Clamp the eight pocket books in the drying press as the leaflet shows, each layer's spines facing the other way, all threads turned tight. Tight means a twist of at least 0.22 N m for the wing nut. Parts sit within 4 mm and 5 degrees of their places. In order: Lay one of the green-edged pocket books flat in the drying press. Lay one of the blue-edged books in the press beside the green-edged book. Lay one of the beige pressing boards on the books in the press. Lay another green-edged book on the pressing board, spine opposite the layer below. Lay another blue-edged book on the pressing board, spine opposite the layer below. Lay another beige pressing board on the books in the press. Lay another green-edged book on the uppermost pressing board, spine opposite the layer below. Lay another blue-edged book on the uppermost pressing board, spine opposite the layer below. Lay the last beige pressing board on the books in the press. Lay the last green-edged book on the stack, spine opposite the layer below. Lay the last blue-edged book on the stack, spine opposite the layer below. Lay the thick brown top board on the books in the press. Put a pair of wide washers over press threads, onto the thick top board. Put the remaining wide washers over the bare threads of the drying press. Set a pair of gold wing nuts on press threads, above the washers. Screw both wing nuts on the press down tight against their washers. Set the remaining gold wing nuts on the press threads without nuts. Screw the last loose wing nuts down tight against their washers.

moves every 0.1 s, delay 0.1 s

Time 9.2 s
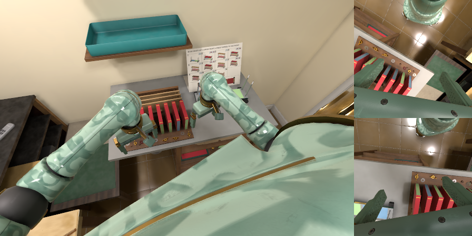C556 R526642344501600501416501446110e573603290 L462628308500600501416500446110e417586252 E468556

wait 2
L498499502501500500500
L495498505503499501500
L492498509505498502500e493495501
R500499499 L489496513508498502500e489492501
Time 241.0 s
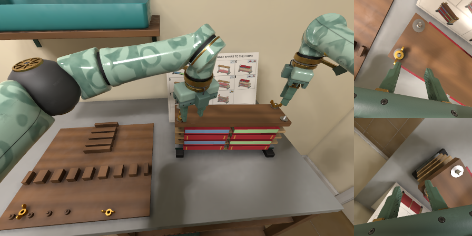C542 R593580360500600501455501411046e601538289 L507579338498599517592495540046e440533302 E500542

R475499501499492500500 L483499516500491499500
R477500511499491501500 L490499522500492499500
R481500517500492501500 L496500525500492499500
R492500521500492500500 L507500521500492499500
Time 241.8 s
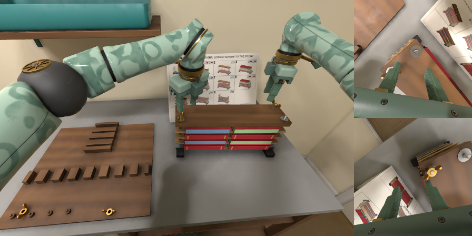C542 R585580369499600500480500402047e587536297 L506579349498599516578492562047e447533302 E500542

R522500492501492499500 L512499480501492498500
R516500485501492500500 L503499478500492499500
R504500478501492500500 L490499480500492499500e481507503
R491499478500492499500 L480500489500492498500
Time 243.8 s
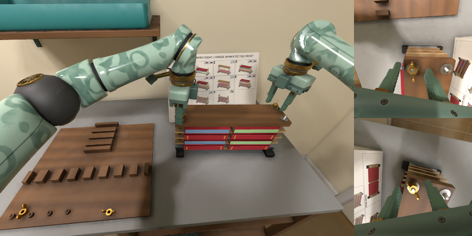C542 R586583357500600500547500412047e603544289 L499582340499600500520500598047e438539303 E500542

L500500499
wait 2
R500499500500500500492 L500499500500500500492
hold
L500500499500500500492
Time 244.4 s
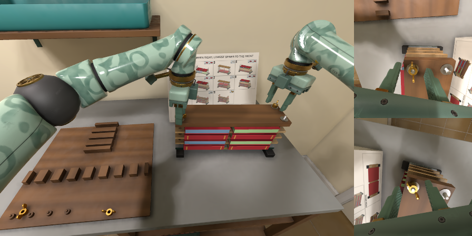C542 R586583357500600500547500412045e602544289 L499582340499600500520500598038e438539303 E500542

R500500499500500500492
L499499499500500500492
R500499499500500500492
L500499500500500500492
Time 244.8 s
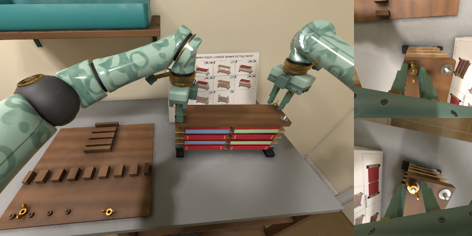C542 R586583357500600500547500412022e602544289 L499582340499600500520500598022e438539303 E500542

R500499499500500500492
L500500500501500500493
R499500500500500500493
hold
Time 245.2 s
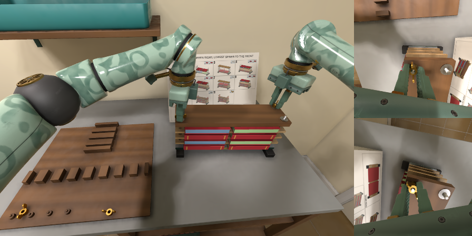C542 R586582357500600500547500412015e602544289 L499582340499600500520500598015e438539303 E500542

hold
R499500500500508500500 L500500499500508499500
R499499500500527500500 L501500499499527499500
R499499499500544500500 L501500499499544499500
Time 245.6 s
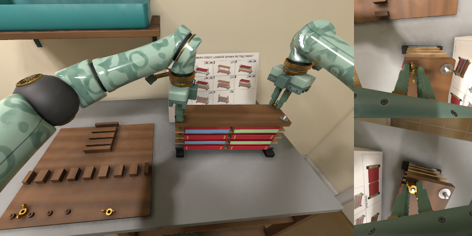C542 R586582357500600500543500410015e602544289 L499582340500600501525499597015e438539303 E500542

R499499499500551500500 L501500499499550499500
R499499500500552500500 L500500499500551499500
R499499500500552500500 L500499500500552500500
R499499500500552500500 L500499500500552500500e500494499
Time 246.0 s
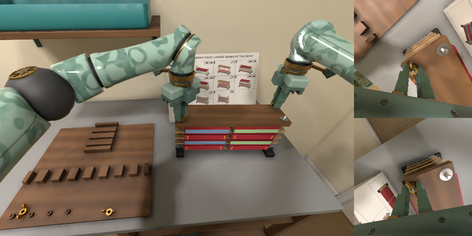C542 R586583357500600500474500403015e603540288 L499582340500600500581500559015e437536303 E500542

R499499499500552500500 L500499500500552499500
R499499499500552500500 L500499500500552499500
R499499499500551500500 L500499500500552499500
R499499499500549500500 L500499500500549499500
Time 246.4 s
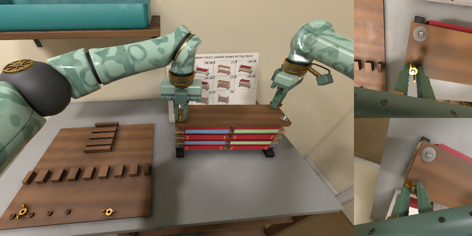C542 R586583357501600500415500448015e603537288 L499582340500600500599500486015e437533303 E500542

R499499499500541500500 L500499500500541499500
R499499499500534500500 L500499499500534499500
R499499499500531501500 L500499499500531500500
R499499499500531501500 L500499499500531500500
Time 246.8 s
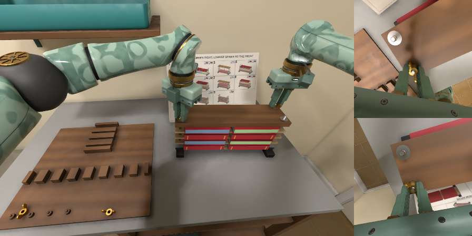C542 R586583357501600500400501507015e603534288 L499582340500600500572500431015e437530302 E500542

R499499499500531500500 L500499499500531499500
R499499499500528500500 L500499499500528499500
R499499499500520500500 L500499500500520500500
R499499499500513500500e500493498 L500499500500514500500
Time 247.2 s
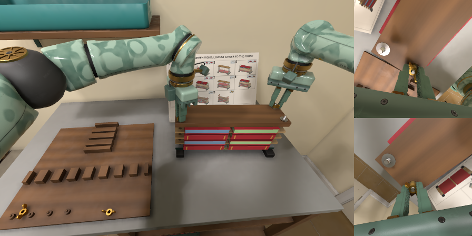C542 R586583357500600500413500549015e603532288 L499582340500600500537500407016e437528302 E500542

R499499499500511500500 L500499500500512499500
R499499499500511500500 L500499500500511499500
R499499499500511500500 L500499500501511500500
R499499499500510500500 L500499500501510500500
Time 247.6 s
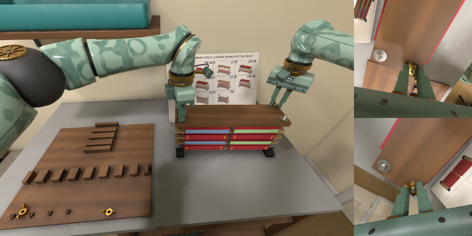C542 R586583357500600500424500565015e603530287 L499582340500600500518500402016e438527302 E500542

R499499499500509500500 L500499500500510500500
R499499499500509500500 L500499500500509499500
R499499499500508500500 L500499500500509499500
R499499499500508500500 L500499500500509500500
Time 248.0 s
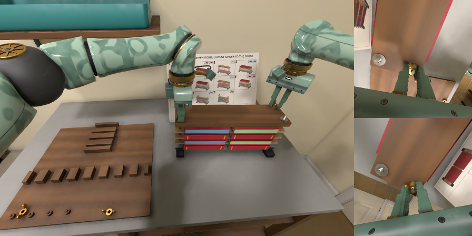C542 R586583357500600500432500573015e603530287 L499582340500600500507500400016e438527302 E500542

R499499499500509500500 L500499500501509500500
R499499499500508500500 L500499500501507500500
hold
L500499500500502499500
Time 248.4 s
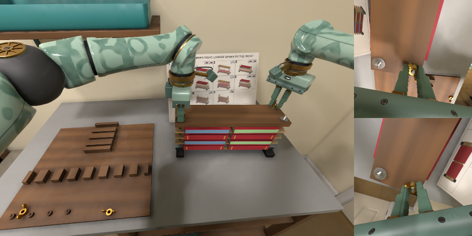C542 R586583357500600500440500580015e603529287 L499582340500600500496500400016e438527302 E500542

hold
hold
R499499499500513500500 L500499500500514500500e500502500
R499499499500526500500 L500499500500526500500
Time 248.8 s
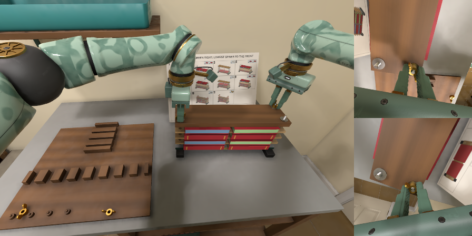C542 R586583357500600500443500582015e603529287 L499582340500600500493500400016e438527302 E500542

R499499499500531500500 L500499500500532499500
R500499500500492500492 L499499499500492500492
R500499500500480500492 L499499499500480500492
R500499500500494500492 L499500499500494500492
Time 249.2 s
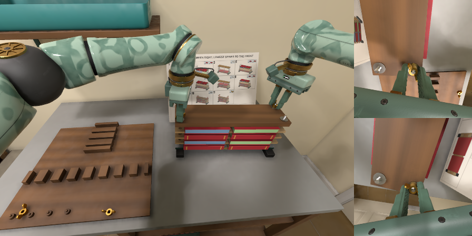C542 R586583357500600500447500585017e603528287 L499582340500600500489500401017e438527302 E500542

hold
hold
R500499499500514499493 L499500499500502500493
R500499499500526499500
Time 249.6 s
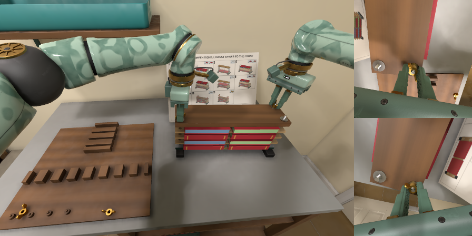C542 R586583357500600500449500586016e603529287 L499582340500600500488500401017e438527302 E500542

R500499499500499500500 L500499499500500500500
R500499500500488500492
hold
R499499499500503500493
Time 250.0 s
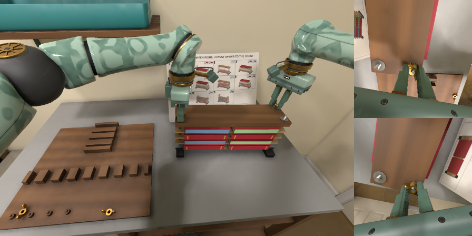C542 R586582357500600500449500586017e603529287 L499582340500600500490500401016e438527302 E500542

hold
R500499499500503500493
R500499499500504500500 L500499499500503500500
R500499499500507500500 L500499499500506500500
R500499499500508500500 L499499499500508500500
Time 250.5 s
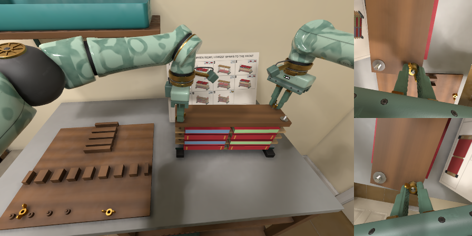C542 R586582357500600500450500587017e603529287 L499582340500600500489500401016e438527302 E500542

R500499500500508500500 L500499499500508500500
R500499500500507499500 L500499499500507500500
hold
R500499500500505500500
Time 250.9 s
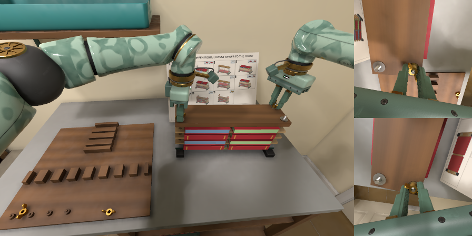C542 R586582357500600500454500589018e603529287 L499582340500600500484500401018e438527302 E500542

hold
hold
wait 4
R500499500500505500528 L500499498500504499528
hold
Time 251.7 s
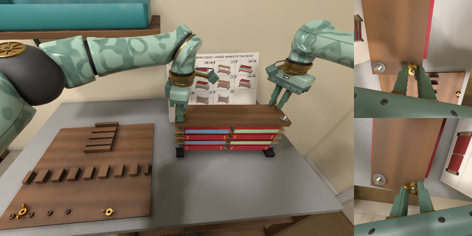C542 R586583357500600500455500589018e603529287 L499582340500600500483500401019e438527302 E500542

L499499499
R499500499
R500499499 L499499500
R500495499 L500496500
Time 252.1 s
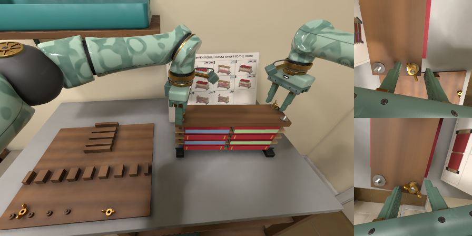C542 R586583357500600500459500591046e603529287 L499582340500600500480500402046e437527302 E500542

R499490499500499500500 L500492499
R495484497500498500500 L500488499
R487482494500496500500 L498485498
R472487487500490500500 L492486494500498501500
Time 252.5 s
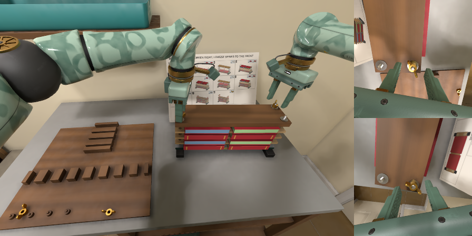C542 R584578356500600500457500590046e603527287 L499578340500600500480500402046e437525302 E500542

R458493480500484500500 L485489488500495500500
R450497474500481500500 L477494480500492500500
R447498470500479500500 L471497475499491500500
R447499466500478500500 L468499472499490500500
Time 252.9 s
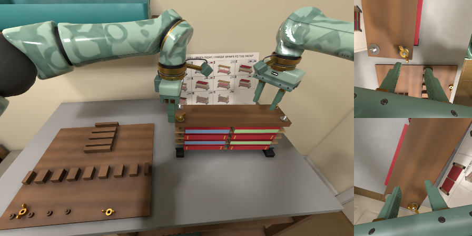C542 R566575348500600500437500577046e603524286 L492575334500600500488500401046e429522301 E500542

R450500462499477500500 L469500470499490500500
R452500458499476501500 L469500468499490501500
R455499456499476501500 L470500468499489501500
R458500453499475501500 L471500467499489500500
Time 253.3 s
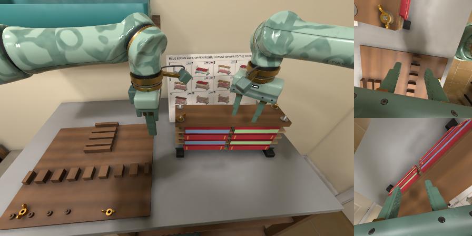C542 R543575329501600501412500548046e601521287 L477575320500600500506500400046e408522296 E500542

R461500450499475500500 L472500466499489500500
R465499449499475500500 L474500467499490501500
R472499453499477501500 L478500470499491501500
R481500465499483501500 L484499478499493500500
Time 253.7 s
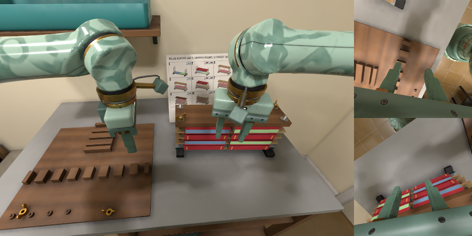C542 R529575311501600501401501517046e598520289 L467575308500600500519500402046e398523291 E500542

R489500477499489500500 L490500486499496500500
R495500489 L495500493499498501500
L499500498
L501500499500500500500
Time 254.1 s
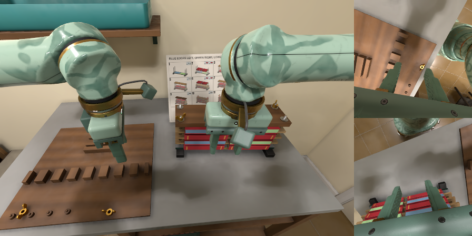C542 R525575303501600501400501504046e595518290 L464575302500600499524499403046e393524288 E500542

hold
hold
B500501500
L500499500 B499505500
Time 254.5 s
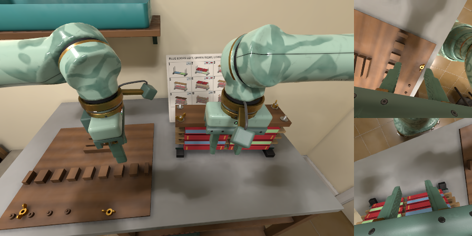C542 R525575303501600500400501504046e595518290 L464575302500600500524500403046e392524288 E500542

B497511500
B495518500
B493525500
B491532500
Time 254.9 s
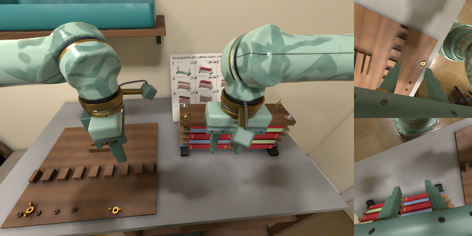C542 R525575303501600500400501504046e596518290 L464575302500600499524499403046e394524288 E500542

B489538500
B488542500
B487546500
B487549500
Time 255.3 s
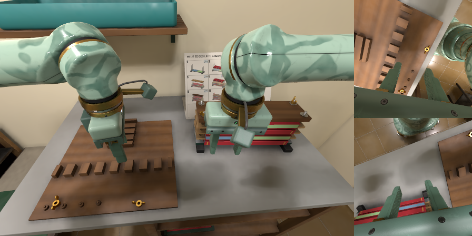C542 R525575303501600500400501504046e595518290 L464575302500600500524499403046e392524288 E500542

B486551499
B486551500
B486551500
B486549500
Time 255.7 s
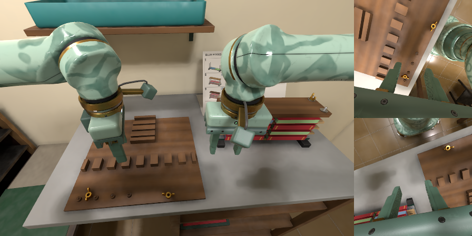C542 R525575303501600500400501504046e598518291 L464575302500600500524499403046e395524289 E500542

B487546500
B488543500
B489539500
B491533500
